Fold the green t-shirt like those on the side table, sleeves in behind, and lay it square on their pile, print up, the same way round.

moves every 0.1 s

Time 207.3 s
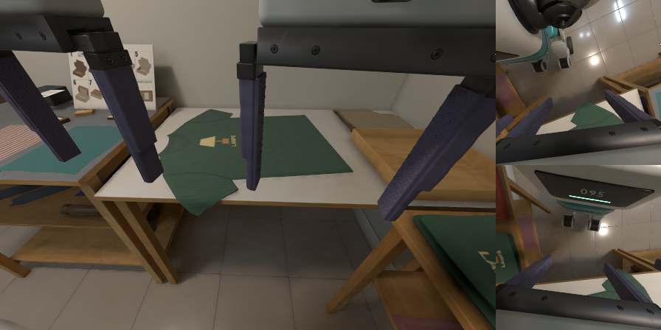C538 R518538283500600500404500530128e585483250 L455537295500600500404500530128e390485261 E517538

hold
B502500506
B506500520
B511500538
B515501552
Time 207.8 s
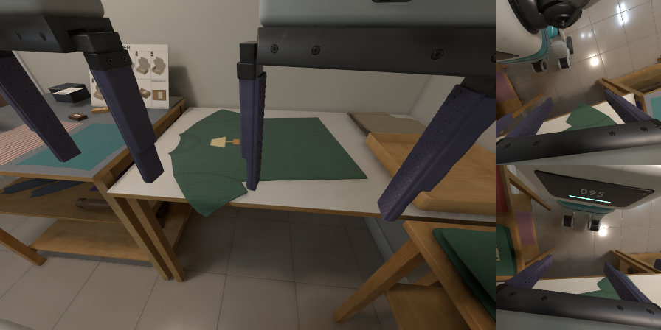C538 R518538283500600500404500530128e585483247 L455537295500600500404500530128e391485263 E517538

R499500501 L499500500 B517501558
B517501555
B514500544
B508500527
R501500499 B504500509
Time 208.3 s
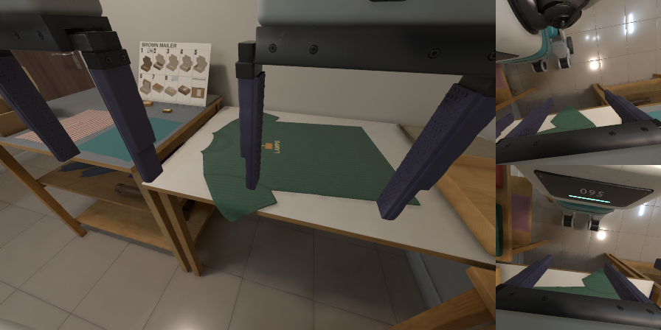C538 R518538284500600500404500530128e585483250 L455537295500600500404500530128e390485261 E517538

L501500499 B510500500
B524500499
L501501503 B539500502
B550501503
B556501504
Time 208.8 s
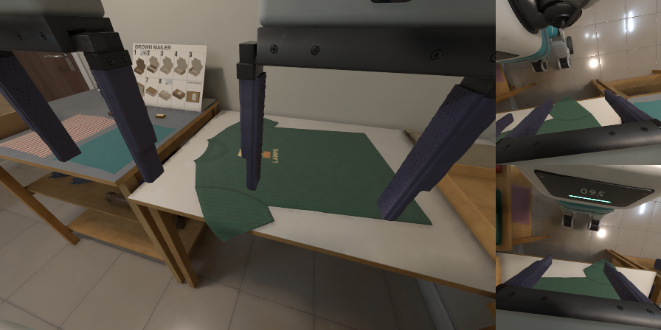C538 R518538284500600500404500530128e585483250 L455537296500600500404500530128e390485262 E517538

B559500504
B558500504
B552500503
B543500502
B531500502
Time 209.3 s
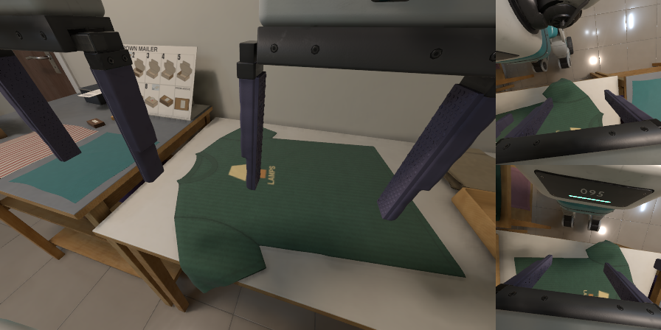C538 R518538284500600500404500530128e584483248 L455537295500600500404500530128e389485260 E517538

B517500501
hold
hold
hold
hold
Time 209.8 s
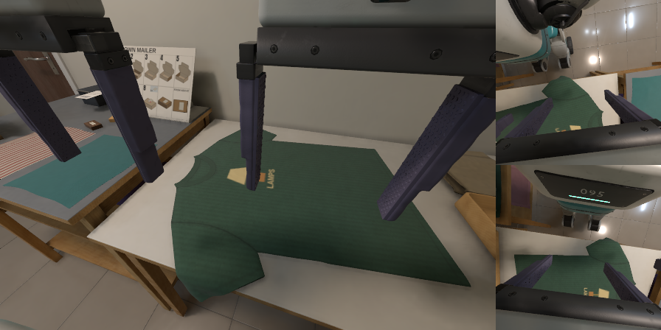C538 R518538284500600500404500530128e585484250 L455537295500600500404500530128e390485262 E517538

hold
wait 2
R500497500 L500497500
R500491500e500491500 L500491500e500491500
R500485500e500483500 L500485500e500483500
R500480500e500479500 L500480500e500479500
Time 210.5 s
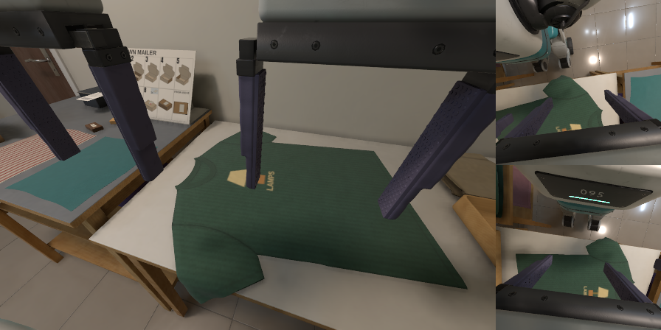C538 R518538284500600500404500530128e585483250 L455537296500600500404500530128e390485261 E517538

R500476500e499479500 L500475500e501479500
R500475500e499479500 L500475500e501479500
R500478500e500480500 L500479500e500479500
R500479500e500479500 L500479500e500479500
R500479500e500479500 L500479500e500479500
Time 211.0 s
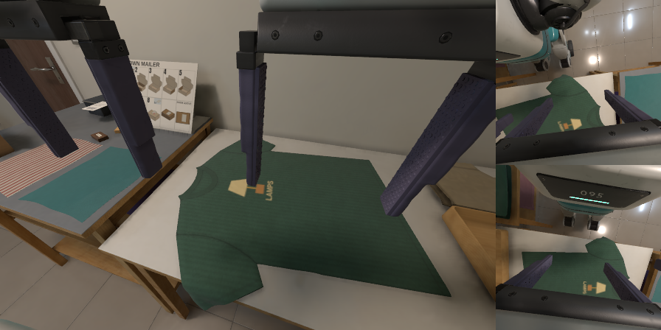C538 R518537284500600500404500530128e584483250 L455535295500600500404500530128e390484261 E517538

R500479500e500479500 L500480500e500479500
R500480500e500479500 L500481500e500479500
R500480500e500479500 L500479500e500479500
R500479500e500479500 L500479500e500479500
R500480500e500479500 L500480500e500479500
